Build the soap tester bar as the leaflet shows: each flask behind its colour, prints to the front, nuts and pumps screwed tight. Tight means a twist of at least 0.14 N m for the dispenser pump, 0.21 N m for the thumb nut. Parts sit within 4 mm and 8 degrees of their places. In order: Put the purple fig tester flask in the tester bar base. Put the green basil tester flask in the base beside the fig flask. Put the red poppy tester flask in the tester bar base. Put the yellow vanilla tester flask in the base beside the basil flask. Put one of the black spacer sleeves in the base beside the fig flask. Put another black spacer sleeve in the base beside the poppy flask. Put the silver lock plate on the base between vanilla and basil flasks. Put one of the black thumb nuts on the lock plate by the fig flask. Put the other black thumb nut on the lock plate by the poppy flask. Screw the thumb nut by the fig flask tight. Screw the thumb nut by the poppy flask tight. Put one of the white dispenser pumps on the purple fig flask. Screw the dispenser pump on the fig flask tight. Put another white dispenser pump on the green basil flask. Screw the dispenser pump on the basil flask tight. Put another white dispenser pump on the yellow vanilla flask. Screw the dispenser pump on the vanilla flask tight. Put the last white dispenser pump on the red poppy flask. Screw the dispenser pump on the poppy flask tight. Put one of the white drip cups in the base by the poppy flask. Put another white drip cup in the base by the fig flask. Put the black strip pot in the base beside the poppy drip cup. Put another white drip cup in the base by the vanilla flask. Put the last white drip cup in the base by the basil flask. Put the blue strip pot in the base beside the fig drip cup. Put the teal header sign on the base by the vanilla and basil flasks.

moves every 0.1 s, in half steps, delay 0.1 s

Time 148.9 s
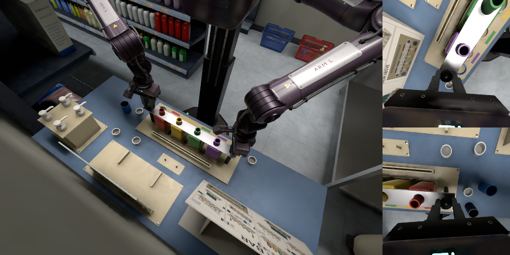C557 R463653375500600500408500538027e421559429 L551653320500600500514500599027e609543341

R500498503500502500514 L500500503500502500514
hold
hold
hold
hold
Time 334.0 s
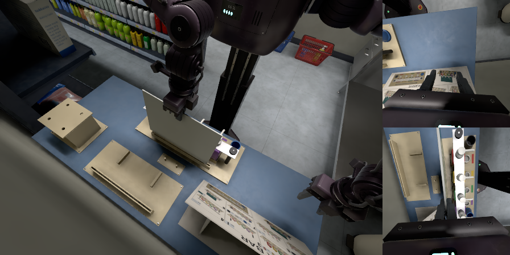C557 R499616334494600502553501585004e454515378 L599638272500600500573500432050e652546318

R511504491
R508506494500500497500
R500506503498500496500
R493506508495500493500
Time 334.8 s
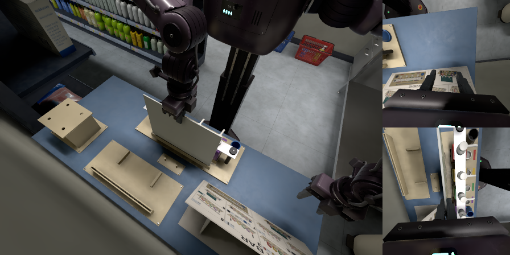C557 R499620333499600500553500585004e451518379 L599637272500600500573500432050e652546317

R496514505498500499500
R495516506
R495514506
R498512506
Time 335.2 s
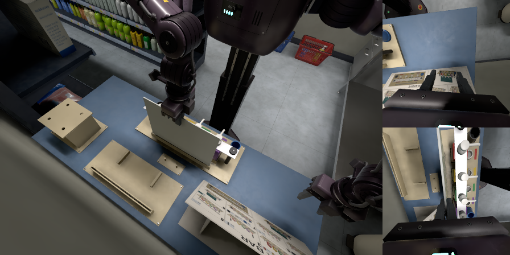C557 R498623334500600500553500585004e450520380 L599638272500600500573500432050e652546318

R500506503
hold
hold
hold
R499500504500500500510
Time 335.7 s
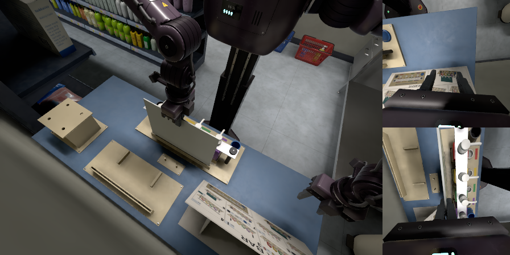C557 R499625334500600499553500585004e450521380 L599638272500600500573500432050e652546318

R499500504500500500505
hold
hold
hold
hold
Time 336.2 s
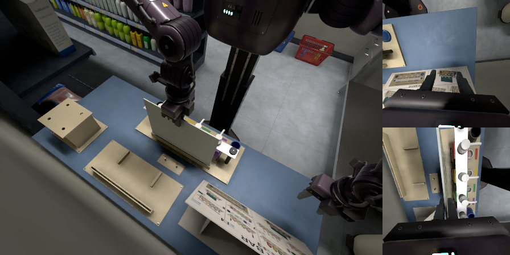C557 R498625334500600499553500585007e450521380 L599638272500600500573500432050e652546317

hold
hold
R497476503
R497454503e503472508
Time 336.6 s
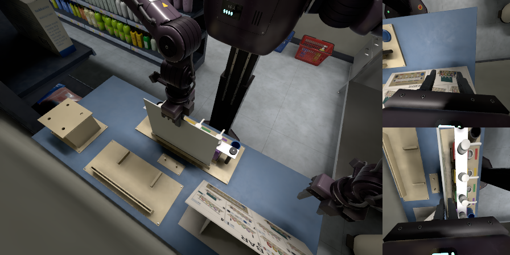C557 R498624334500600500553500585007e450521380 L599638272500600500573500432050e652546317

R500442503e504466511
R502444507500500500520e504470511
R510450522
R521456540500500500540
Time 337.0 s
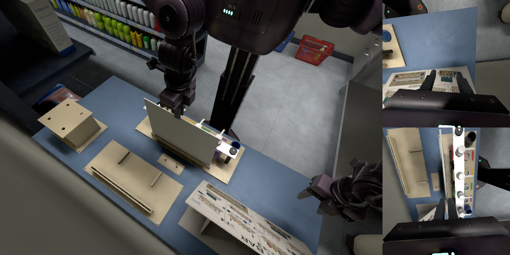C557 R499612335500600499553500585007e450514383 L599638272500600500573500432050e652546317

R534456558500500500540
R542458571502500501540
R536466563502500501536
R526476543
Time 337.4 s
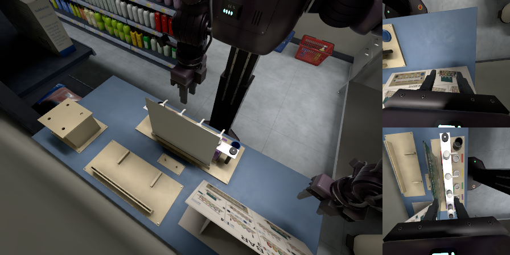C557 R506603347500600499553501585045e449510387 L599638272500600500573500432050e652546317

R512486523
hold
hold
R500500503
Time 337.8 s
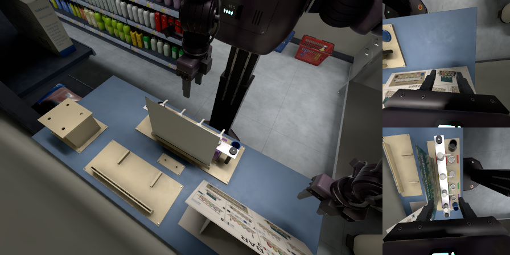C557 R509601351500600500553500585060e449508388 L599638272500600500573500432050e652546317

hold
hold
hold
hold
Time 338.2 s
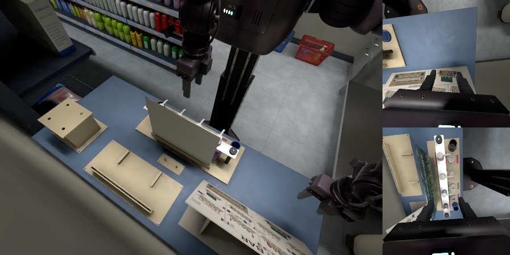C557 R509601351500600500553500585060e449508388 L599638272500600500573500432050e652546317

hold
R487506484500500500494
R473512464500500500483
R462518443
R457526434498500499478e507510485
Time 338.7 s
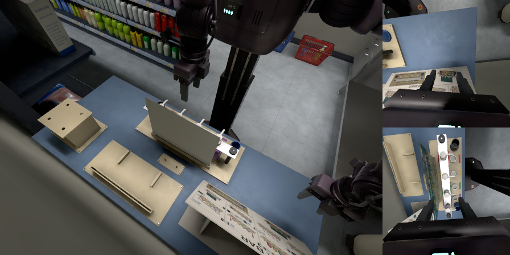C557 R506602347500600500553500585060e449509387 L599637272500600500573500432050e652546317

R462538446e509516481
R475546465
R488554487
R497556500
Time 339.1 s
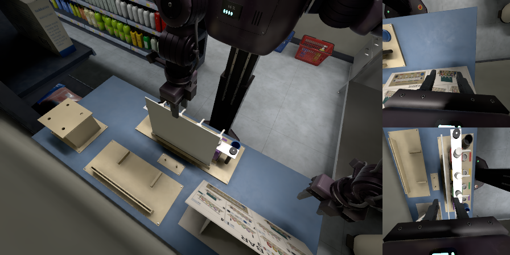C557 R499610334500600500553499585038e450513384 L599638272500600500573500432050e652546317

R499552504499500502500
R500542503
R500524503
R500508503
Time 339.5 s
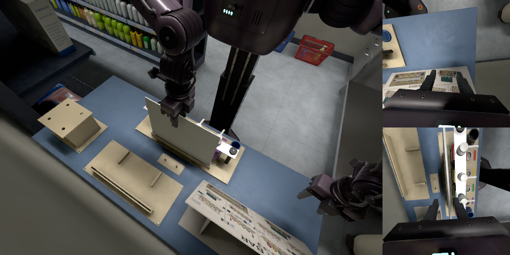C557 R498622334500600500553500585038e450519380 L599637272500600500573500432050e652546318

hold
R499498504500500500462
hold
hold
hold
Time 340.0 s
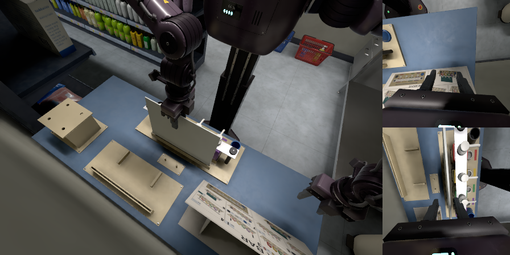C557 R498623334500600500553500585038e450520380 L599638272500600500573500432050e652546318

hold
hold
hold
hold
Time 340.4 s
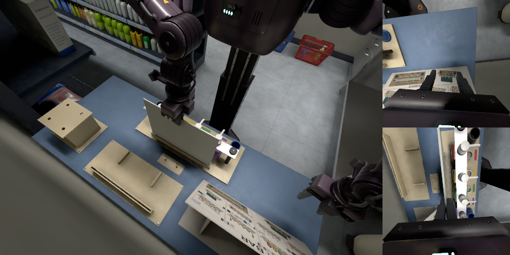C557 R498623334500600500553500585004e451520380 L599638272500600500573500432050e652546317

R500498503498500499505
hold
hold
hold
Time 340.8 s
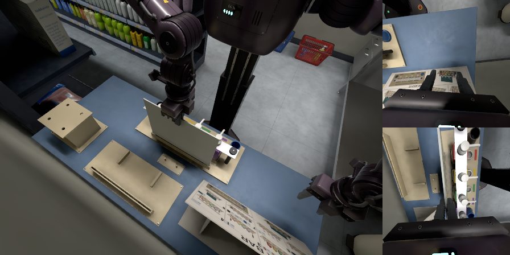C557 R498623334500600500553500585007e450520380 L599638272500600500573500432050e652546317

R499500504500500500500
hold
hold
hold
R500498503500500500533
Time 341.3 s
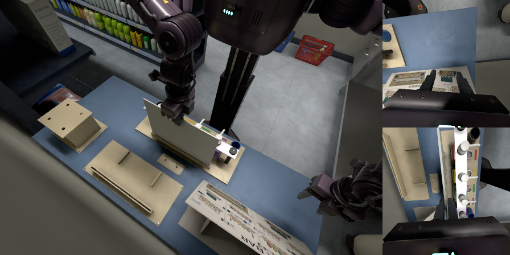C557 R498623334500600500553500585007e450520380 L599638272500600500573500432050e652546317

hold
hold
hold
hold
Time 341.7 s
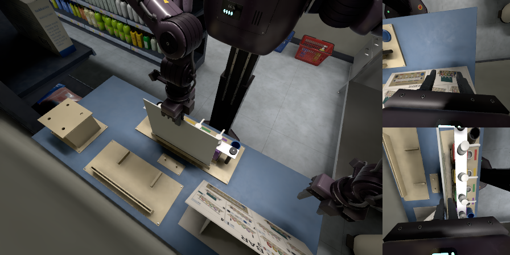C557 R498623334500600500553500585007e450520380 L599638272500600500573500432050e652546317

hold
hold
hold
R499484504500500500505
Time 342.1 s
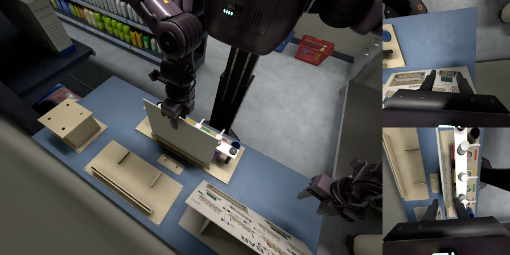C557 R498623334500600500553500585040e451520380 L599638272500600500573500432050e652546317

R499458504
R500428503498500499509
R499404504
R499402504500500500506e508446525
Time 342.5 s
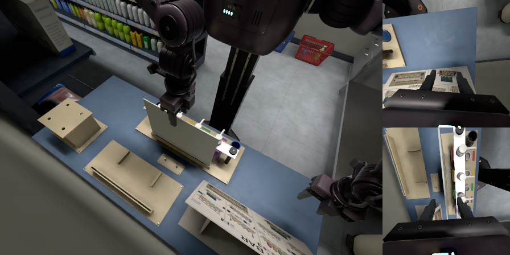C557 R498614334500600500553500585054e450515382 L599638272500600500573500432050e652546317

R500420503e517442520
R500448503e519452514
R499478502
hold
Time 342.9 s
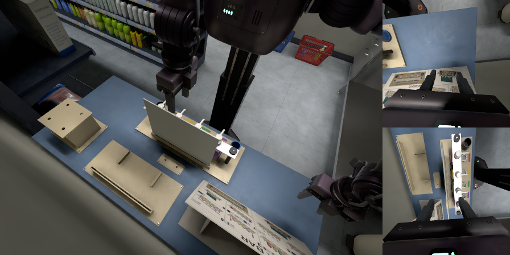C557 R499597334500600499553501585060e452504388 L599637272500600500573500432050e652546317

hold
R499500504
hold
hold
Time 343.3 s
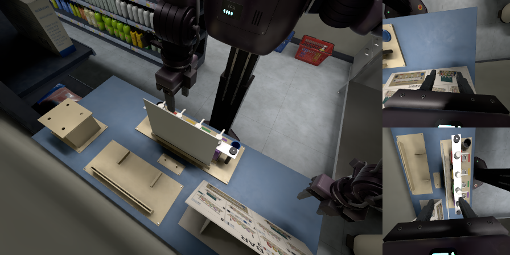C557 R498597334500600500553500585060e452503388 L599638272500600500573500432050e652546317

R500498506
hold
hold
R500500503
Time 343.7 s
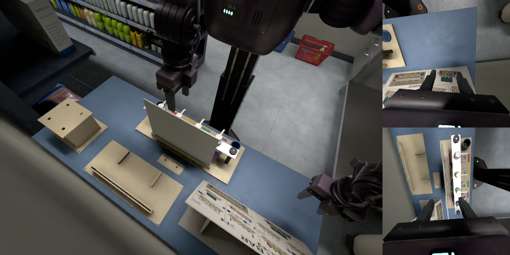C557 R499597334500600500553500585060e452503388 L599638272500600500573500432050e652546317

hold
hold
hold
hold
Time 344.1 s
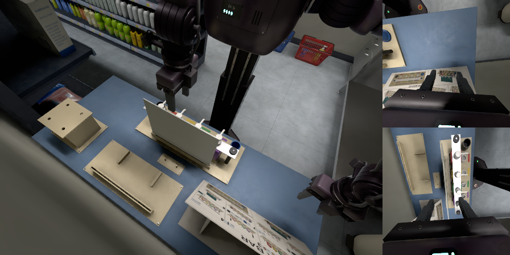C557 R499597334500600500553500585060e452503388 L599638272500600500573500432050e652546317

hold
hold
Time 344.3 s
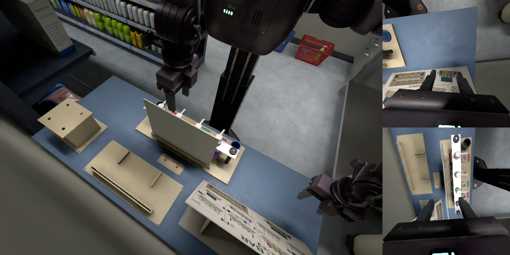C557 R499597334500600500553500585060e452503388 L599638272500600500573500432050e652546317

R499498504
done
